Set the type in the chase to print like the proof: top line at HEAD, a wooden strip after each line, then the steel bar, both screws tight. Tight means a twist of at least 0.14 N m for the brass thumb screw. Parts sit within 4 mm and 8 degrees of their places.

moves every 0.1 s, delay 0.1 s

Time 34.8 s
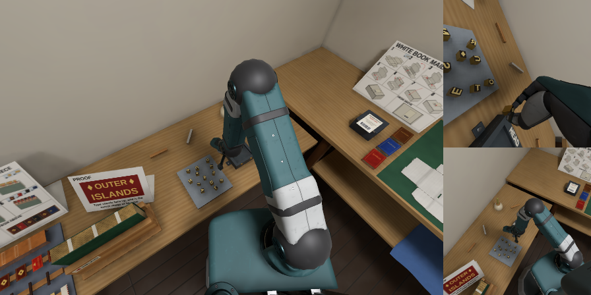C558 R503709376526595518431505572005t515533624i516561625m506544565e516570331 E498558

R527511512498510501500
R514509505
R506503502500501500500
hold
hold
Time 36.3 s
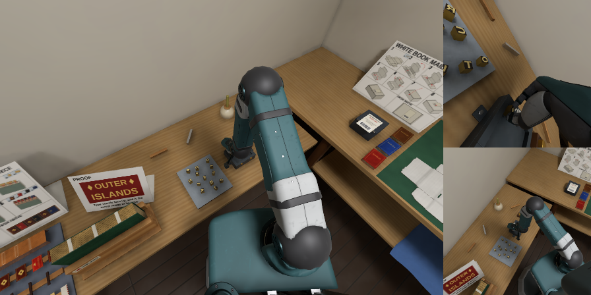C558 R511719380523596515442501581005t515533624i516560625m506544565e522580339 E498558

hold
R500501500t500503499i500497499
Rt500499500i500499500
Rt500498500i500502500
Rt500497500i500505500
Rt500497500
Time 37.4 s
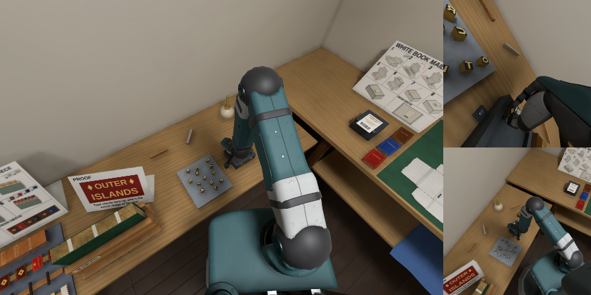C558 R511718380523596515442501581012t515528624i516566626m506544565e522579338 E498558

R494486499500498499500m500500502
R484485496502493498500i500499499
R470489491505487496500m500499507
R454495485507480495500
R445500480509476494500m500501504
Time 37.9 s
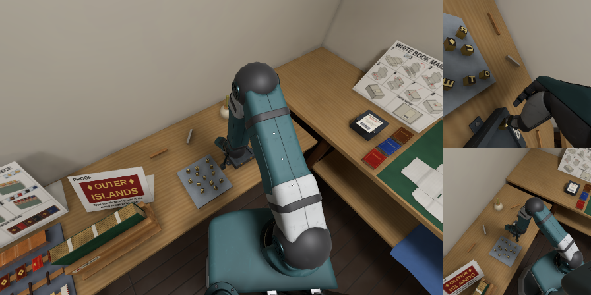C558 R499712377524594526427499568012t515528624i515566625m506543571e515575333 E498558

R443502475510474494500m500500502
R443501471510474494500m500500502
R444501468510475495500
R447503466511476496500m500500502
R450506464511476496500
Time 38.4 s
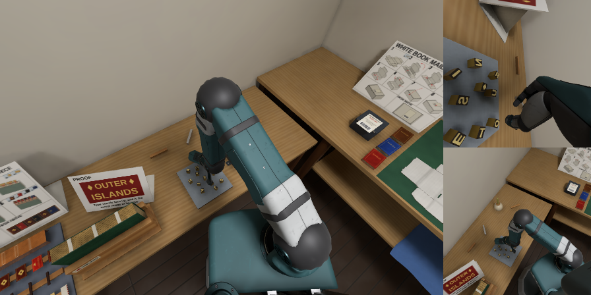C558 R469712363514583554404499527012t515528624i515566625m507543573e495579324 E498558

R461512470509481497500
R478520481505489499500
R490520490
R496510496
hold
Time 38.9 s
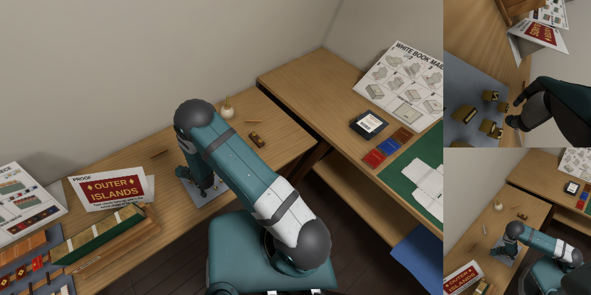C558 R458720354506578562400500508012t515528624i515566625m507543574e485588320 E498558

hold
hold
R499506500t500505500i500497500
R498510501
R499507501501500500500t500505500i500496500
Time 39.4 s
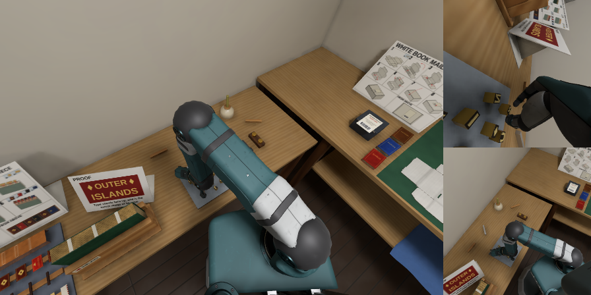C558 R457721354505578562400500508009t515530624i515565625m507543574e485589321 E498558

R500502500499501500500t500499500i500496500
R500499502488509502500t500498500i500496500
R499498504477519505500t500502500i500500499m500500499
R499498505475523506500i500501500
R499499504479522506500m500500498
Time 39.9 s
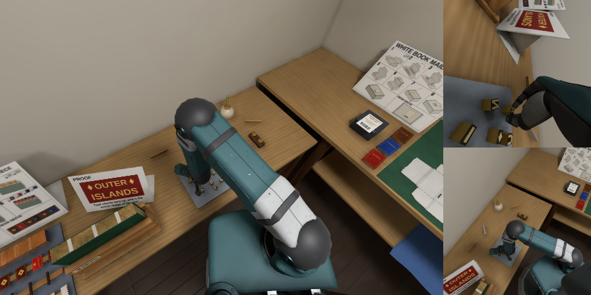C558 R457723355511590542404499527006t515531625i516562625m507543574e486587321 E498558

R500499502488514504500i500499500
hold
Rt500502499
R500500500
R500499500t500503499i500496499
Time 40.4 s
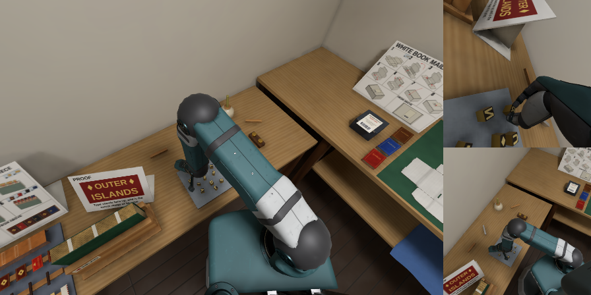C558 R457723355513596526410500543005t515533624i515563625m507543572e488584321 E498558

R500496500t501505499i501493498m500500497
R500490500t501506499i501493498
R501481500m500500497
R504473503500501500500m500500497
R517474513499506500500t500506498m500500497
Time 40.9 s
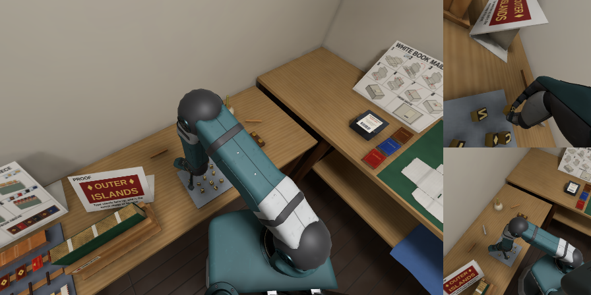C558 R457717355513596526410500543004t515533625i516561625m507543569e489580320 E498558

R531479524499511500500m500500497
R541488530499513501500
R548496531498515500500m500501498
R552499530498516500500
R554499529498515500500
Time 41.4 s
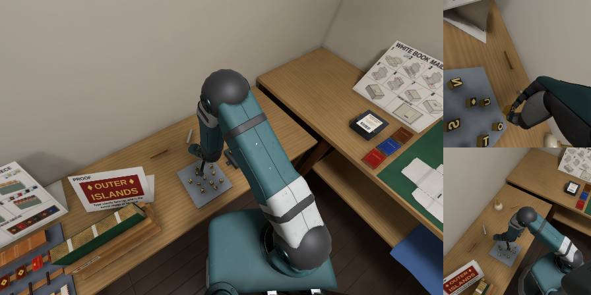C558 R477709368517596520421501562004t515533624i516561625m507544565e502571324 E498558

R556499526498515500500
R557499523499516501500
R557499520499516501500
R555501516499514500500
R542506510499510500500
